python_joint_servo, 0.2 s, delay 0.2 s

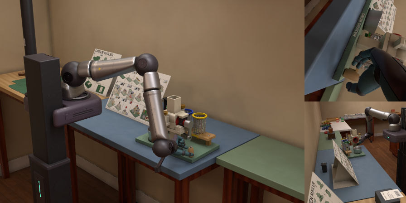R joints 62 79 -23 82 94 91 127, 364 -421 932, 85 -31 -42, 34 94 0, 45, tips 14 17 125, 24 76 126, 6 77 125, -10 41 66, -21 39 60. Torso joints 855. Base. Camera -937 -1548 1759, 65 68 -32, 72 -69 0
arm.servo_j([1.087, 1.375, -0.393, 1.425, 1.632, 1.589, 2.219])
arm.gripper.move(0.045)
arm.move_thumb(0.014, 0.017, 0.125)
arm.move_index(0.024, 0.076, 0.126)
arm.move_middle(0.006, 0.077, 0.125)
arm.move_ring(-0.010, 0.041, 0.066)
arm.move_little(-0.021, 0.039, 0.060)
torso.move(0.855)
base.move(0.000, 0.000, 0.000)

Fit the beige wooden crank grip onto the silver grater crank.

arm.servo_j([1.082, 1.391, -0.381, 1.391, 1.642, 1.572, 2.240])
arm.move_middle(0.006, 0.076, 0.125)
arm.move_ring(-0.010, 0.040, 0.065)
arm.move_little(-0.021, 0.039, 0.059)
